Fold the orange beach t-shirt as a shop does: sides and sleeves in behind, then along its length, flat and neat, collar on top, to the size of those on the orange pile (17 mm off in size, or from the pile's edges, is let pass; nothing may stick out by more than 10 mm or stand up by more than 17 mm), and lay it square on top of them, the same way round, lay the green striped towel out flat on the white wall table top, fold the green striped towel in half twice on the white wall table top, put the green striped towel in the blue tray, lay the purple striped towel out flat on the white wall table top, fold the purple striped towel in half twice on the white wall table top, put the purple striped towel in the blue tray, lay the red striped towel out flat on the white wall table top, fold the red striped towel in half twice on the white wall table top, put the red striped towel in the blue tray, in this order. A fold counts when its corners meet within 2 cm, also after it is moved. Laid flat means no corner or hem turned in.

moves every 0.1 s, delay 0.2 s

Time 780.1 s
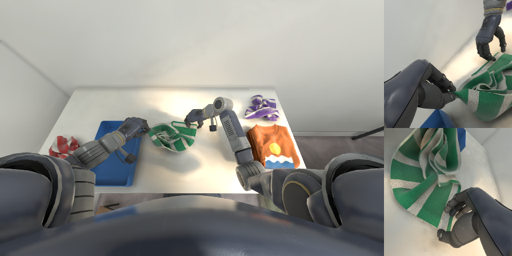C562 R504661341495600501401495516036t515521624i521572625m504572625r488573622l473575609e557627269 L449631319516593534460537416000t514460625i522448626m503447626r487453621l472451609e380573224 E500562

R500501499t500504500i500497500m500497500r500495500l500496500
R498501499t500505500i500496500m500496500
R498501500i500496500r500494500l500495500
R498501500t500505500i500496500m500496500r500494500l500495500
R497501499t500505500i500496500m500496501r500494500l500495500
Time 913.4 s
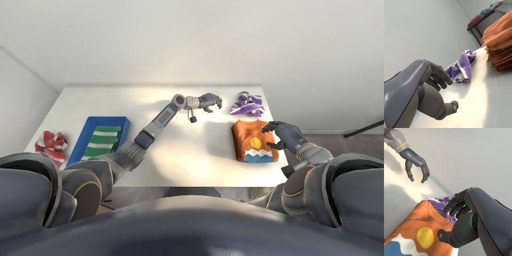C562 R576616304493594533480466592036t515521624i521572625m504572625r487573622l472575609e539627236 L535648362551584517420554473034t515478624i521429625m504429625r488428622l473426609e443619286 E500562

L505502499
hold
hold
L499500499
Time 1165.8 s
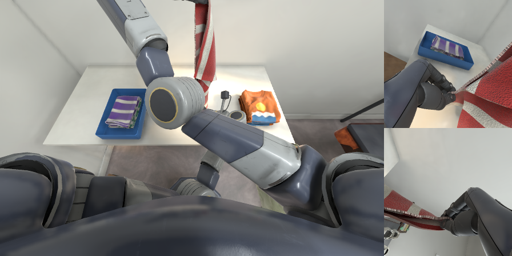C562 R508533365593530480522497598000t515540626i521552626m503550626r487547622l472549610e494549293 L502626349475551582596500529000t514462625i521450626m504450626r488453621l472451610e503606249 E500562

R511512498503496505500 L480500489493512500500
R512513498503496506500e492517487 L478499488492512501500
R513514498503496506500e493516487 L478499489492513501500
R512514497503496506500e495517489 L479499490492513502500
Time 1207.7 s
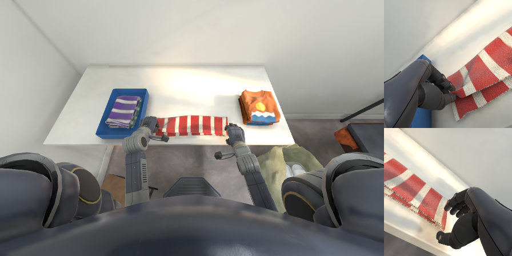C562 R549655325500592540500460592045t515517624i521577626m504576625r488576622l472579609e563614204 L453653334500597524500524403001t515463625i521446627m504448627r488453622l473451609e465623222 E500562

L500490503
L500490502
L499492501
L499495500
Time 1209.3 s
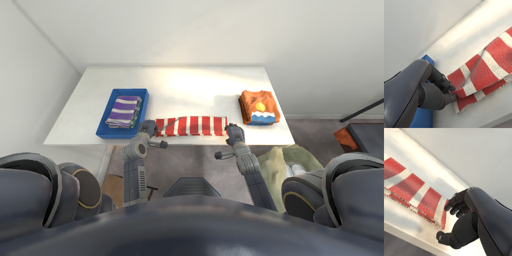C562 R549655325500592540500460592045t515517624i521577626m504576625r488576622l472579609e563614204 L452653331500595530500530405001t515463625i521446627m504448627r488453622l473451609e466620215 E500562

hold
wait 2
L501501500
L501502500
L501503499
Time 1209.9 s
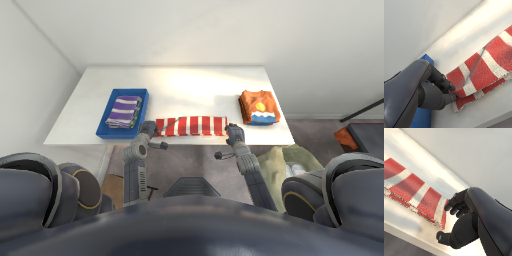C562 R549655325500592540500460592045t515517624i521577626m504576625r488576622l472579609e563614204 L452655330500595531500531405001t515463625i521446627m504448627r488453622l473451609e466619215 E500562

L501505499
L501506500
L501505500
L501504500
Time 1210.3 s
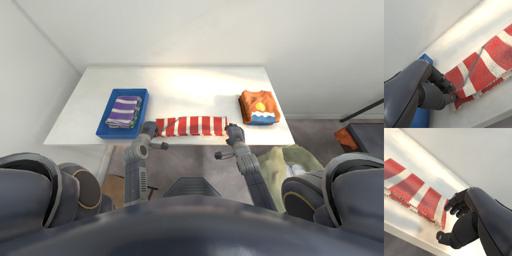C562 R549655325500592540500460592045t515517624i521577626m504576625r488576622l472579609e563614204 L452656330500595531500531405001t515463625i521446627m504448627r488453622l473451609e466619214 E500562

L501503499
hold
hold
hold
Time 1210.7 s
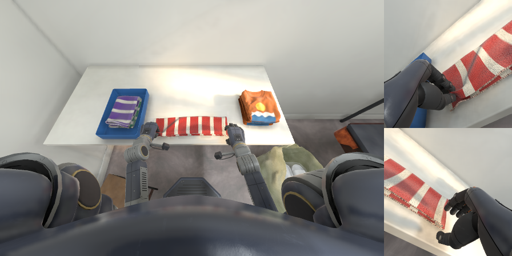C562 R549655325500592540500460592045t515517624i521577626m504576625r488576622l472579609e563614204 L453658331500595531500531405001t515463625i521446627m504448627r488453622l473451609e466619214 E500562

Lt502483494i499511496m500505497r500497501l499498500
Lt501498498i500497500m500493499r499489501l497488502
Lt500515499i500482500m500483500r499479501l498475501
Lt500521499i500479499m500480499r500477500l500477500
Lt500520500m500486499r501485499
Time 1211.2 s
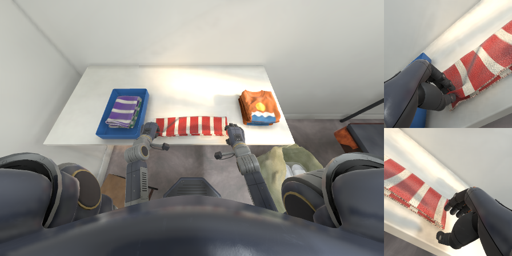C562 R549655325500592540500460592045t515517624i521577626m504576625r488576622l472579609e563614204 L453658331500595531500531405004t515463625i521444627m504443626r487446622l470443611e466619214 E500562

Lt500510500i500491499m500490499r501491499l502491499
Lm500495500r500494499
Ll501497499
hold
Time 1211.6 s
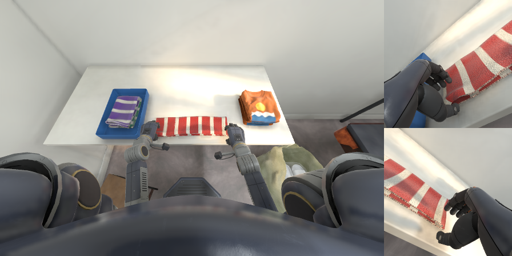C562 R549655325500592540500460592045t515517624i521577626m504576625r488576622l472579609e563614204 L453658331500595531500531405045t515484624i521423626m504424625r488426622l472422610e466619214 E500562

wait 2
L500500498
L500500497501500500500
L500499497
L499498496501500500500
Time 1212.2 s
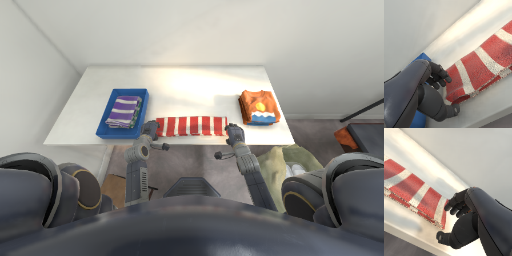C562 R549655325500592540500460592045t515517624i521577626m504576625r488576622l472579609e563614204 L453658330500595531500531405046t515484624i521422626m504423625r487422621l472420609e466619214 E500562

L499497496502500500500
L500497495
L500497495501500500500
L500496496501500500500
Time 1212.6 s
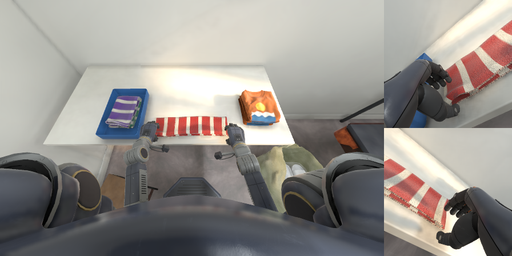C562 R549655325500592540500460592045t515517624i521577626m504576625r488576622l472579609e563614204 L453658329500594533500533406046t515484624i521422626m504423625r487422621l472420609e466618212 E500562

L500496496501500500500
L500496495501500500500
L499496496501500500500
L499497497501500500500
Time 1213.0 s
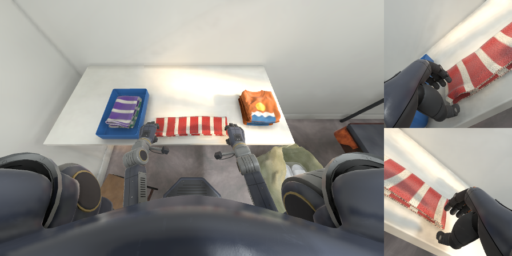C562 R549655325500592540500460592045t515517624i521577626m504576625r488576622l472579609e563614204 L453656327500594534500534406046t515484624i521422626m504423625r487422621l472420609e466616210 E500562

L500498497501500500500
L500498498
L500499499
hold
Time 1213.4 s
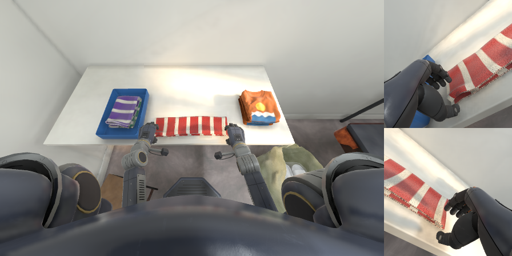C562 R549655325500592540500460592045t515517624i521577626m504576625r488576622l472579609e563614204 L453655326500593536500536407046t515484624i521422626m504423625r487422621l472420609e466615208 E500562

hold
L500500498499500500500
L499500495497500500500e499500499
L499500493495500500500e497501500
L499500493493500500500e498502502
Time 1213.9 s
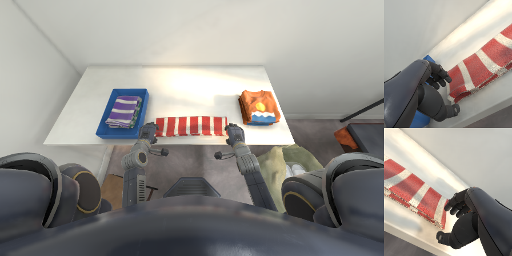C562 R549655325500592540500460592045t515517624i521577626m504576625r488576622l472579609e563614204 L453655325500594535500535406046t515484624i521422626m504423625r487422621l472420609e467615208 E500562

L499500494492500500500e500503505
L499501495492500500500e501505508
L499502497491500500500
L499504499490500500500
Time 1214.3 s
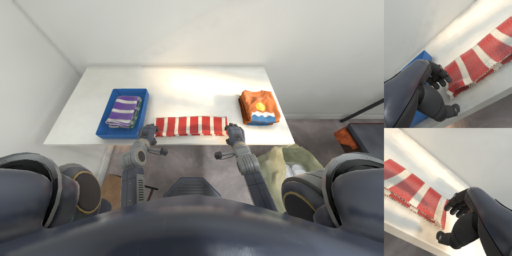C562 R549655325500592540500460592045t515517624i521577626m504576625r488576622l472579609e563614204 L453655322500597526500526403046t515484624i521422626m504423625r487422621l472420609e466616208 E500562

L499507500491500500500
L500509500492500500500
L500508500494500500500
L500506501496500500500
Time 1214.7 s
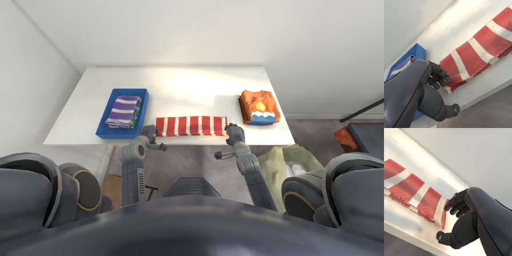C562 R549655325500592540500460592045t515517624i521577626m504576625r488576622l472579609e563614204 L452657321500599512500512401046t515484624i521422626m504423625r487422621l472420609e465619214 E500562

L500506500
L500504500499500500500
L500502500
hold
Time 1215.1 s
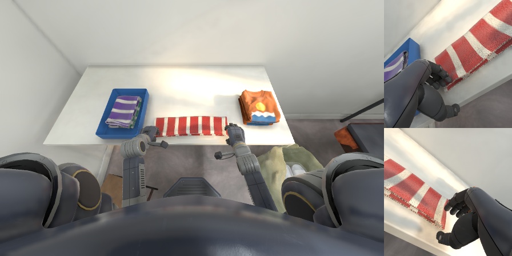C562 R549655325500592540500460592045t515517624i521577626m504576625r488576622l472579609e563614204 L452660321500600506500506400046t515484624i521422626m504423625r487422621l472420609e464621217 E500562

hold
R500495500 L500494500502500500500
R500490501500499500500 L500486500505500500500i499500500
R501485501499498500500 L501480502507500500500
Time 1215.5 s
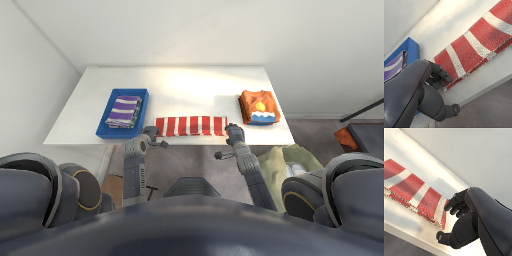C562 R549655325500592540500460592045t515517624i521577626m504576625r488576622l472579609e563614204 L452660321500600506500506400046t515484624i521423626m504423625r487422621l472420609e463621217 E500562

R503481500499498500500 L503476503508500500500
R508478499499497500500 L507475505510504500500
R514475498498495500500 L509476507511509500500i501500500
R518475497498494500500 L512479508509513499500
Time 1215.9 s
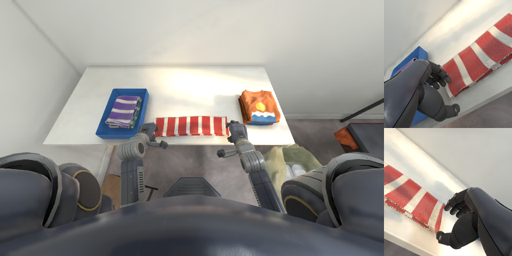C562 R550648325498592539498461592045t515517624i521577626m504576625r488576622l472579609e567614205 L453651323500599517499517401046t515484624i520423626m504423625r487422621l472420609e464620215 E500562

R521478496499493499500 L515482508507515499500
R520481496500494499500 L517485508504515499500
R518484497501495500500 L520487507500515499500
R517486497500496500500 L523488507498515500500
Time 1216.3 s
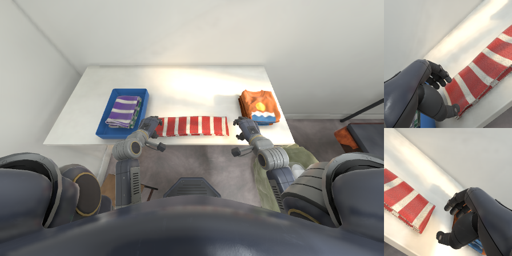C562 R558638324495593537488463592045t515517624i521577626m504576625r488576622l472579609e580611206 L459642327505596528480529406046t515484624i521423626m504423625r487422621l472420609e461621215 E500562

R517487496500496500500 L526489507498515501500
R517489496500496500500 L528491506498515501500
R517490496500496500500e525474498 L530492505497516501500
R516491496500496500500e518477497 L531493505497516502500
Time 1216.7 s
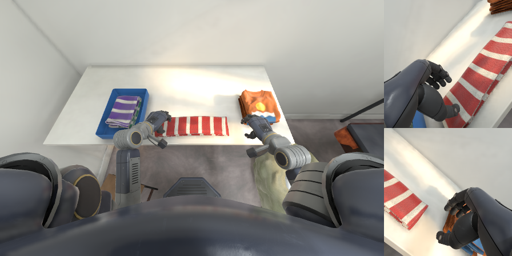C562 R565632322493593536482463591045t515517624i521577626m504576625r488576622l472579609e593602205 L470637330511596524459526413046t515484624i521423626m504423625r487422621l472420609e455626224 E500562

R515492497500496500500e514481496 L531495506497515502500
R515493497501496500500e511482497 L530497506497515501500
R515493497500496500500e509484497 L530499506497515502500
R515494496500496500500e505489497 L530500506497515502500
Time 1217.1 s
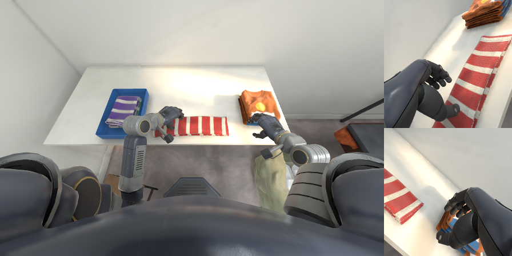C562 R572628321490593536476463590045t515517624i521577626m504576625r488576622l472579609e601592204 L484635333513598517439521424046t515484624i521423626m504423625r487422621l472420609e449629239 E500562

R514494496500496500500e500497497 L531501506498516502500
R515494497500496500500e495504498 L532501506498516503500
R514494498500495500500e493510500 L533502507498515503500
R513496497500495500500e491514501 L533503506498515503500
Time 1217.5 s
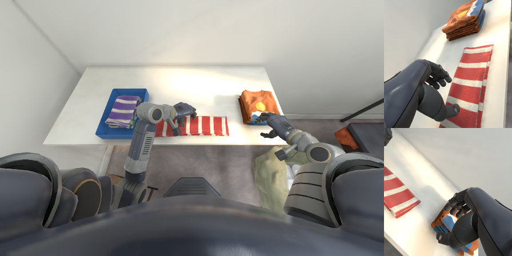C562 R579625320488593535470463588045t515517624i521577626m504576625r488576622l472579609e604587203 L498635335512599510422515440046t515484624i521423626m504423625r487422621l472420609e445629254 E500562

R513496497500496500500e491515503 L532503505498515504500
R513496497500496500500e495512504 L533503504498514504500
R513496497500496500500e498508505 L533504504498514504500
R512497498500496500500e500507506 L532505503499513504500
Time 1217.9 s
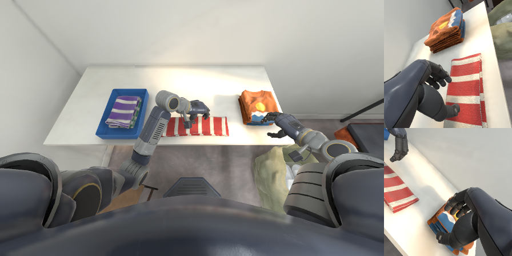C562 R585624319486593534464463586045t515517624i521577626m504576625r488576622l472579609e600593203 L513637338507600504409508459046t515484624i521423626m504423625r487422621l472420609e445626271 E500562

R511497498500496500500e500506506 L532506502499512503500
R511497498500497500500e500506506 L532509501499512503500
R511497498500497500500e500506507 L531510501500511504500
R510498498500497500500e501506507 L531514501500510504500
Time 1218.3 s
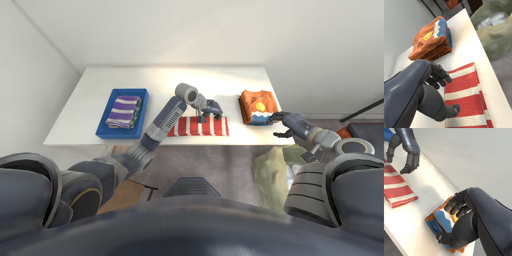C562 R591622318483593534459463583045t515517624i521577626m504576625r488576622l472579609e599596205 L527640339501600500403501478046t515484624i521423626m504423625r487422621l472420609e450620285 E500562

R509498498500497500500e502506507 L531516501500510504500
R508498499500497500500e501506507 L529516500500509503500
R507498499500498500500e501505507 L526514500500508503500
R505498499500498500500e501503505 L520512499500506502500
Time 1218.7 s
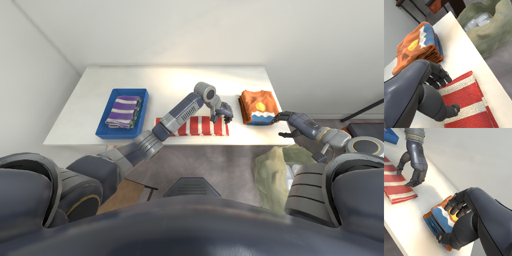C562 R595621318482593533456462581045t515517624i521577626m504576625r488576622l472579609e599598208 L541646340494600500400494493046t515484624i521423626m504423625r487422621l472420609e459613294 E500562

R504499498e502501503 L513508499501504501500
L506504499
R499499499 L501501499500500500500
hold
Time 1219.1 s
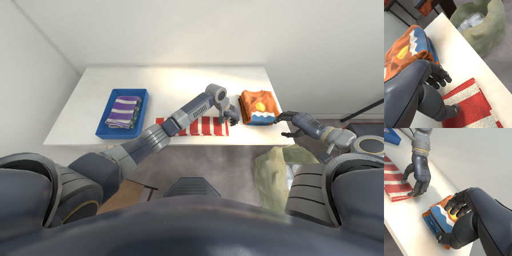C562 R598621318481593532454462580045t515517624i521577626m504576625r488576622l472579609e599600210 L549652340490600500400490501046t515484624i521423626m504423625r487422621l472420609e466608297 E500562

L498499499500500500500
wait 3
R498499498 L498499499
hold
hold
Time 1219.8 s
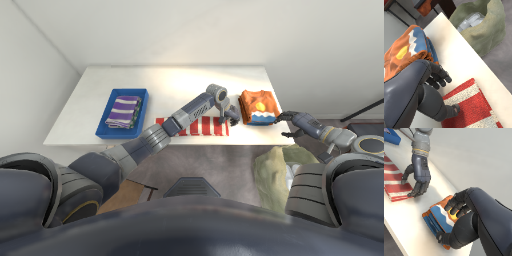C562 R598621318481593532454462580045t515517624i521577626m504576625r488576622l472579609e600600210 L549652340490600500400490501046t515484624i521423626m504423625r487422621l472420609e467608298 E500562

hold
L499501499
L499504499
L499507499
L500509499
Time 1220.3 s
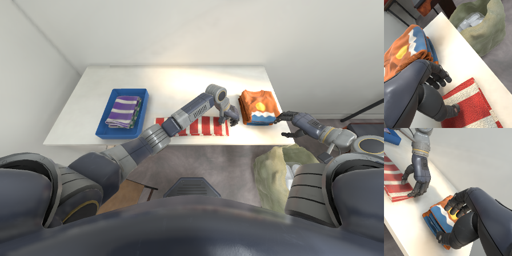C562 R597621318481593532454462580045t515517624i521577626m504576625r488576622l472579609e599600210 L548652340490600500400490501046t515484624i521423626m504423625r487422621l472420609e467608298 E500562

L500511499
L499512499
L499512499
L499510498
